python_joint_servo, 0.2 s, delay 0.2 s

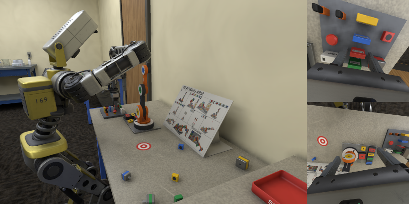R joints 120 20 -95 105 -62 88 -97, 353 -22 1014, 0 0 -100, 0 100 0, 110. L joints 59 47 -62 90 -110 94 -162, 482 269 789, 0 -1 -100, 32 95 -1, 60. Torso joints 331. Base. Camera -201 -947 1242, 64 71 -29, 74 -67 -1
right.servo_j([2.086, 0.352, -1.666, 1.832, -1.082, 1.534, -1.693])
right.gripper.move(0.110)
left.servo_j([1.034, 0.820, -1.077, 1.565, -1.921, 1.644, -2.823])
left.gripper.move(0.060)
torso.move(0.331)
base.move(0.000, 0.000, 0.000)

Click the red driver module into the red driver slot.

left.servo_j([1.026, 0.816, -1.084, 1.558, -1.929, 1.634, -2.820])
left.gripper.move(0.059)
